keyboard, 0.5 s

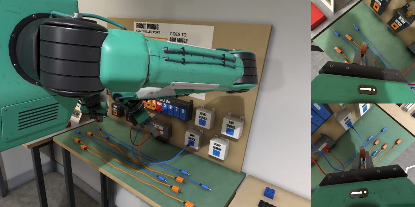R 14 401 773, 55 82 17, 29 0 -96, 15. L -249 454 980, 2 81 58, 100 0 -3, 15. Base. Camera 1385, 2 35 94, 100 -5 0

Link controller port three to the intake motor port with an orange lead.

R> a53 r45 w78 q17 x15 L> d30 r9 w26 e18 x15
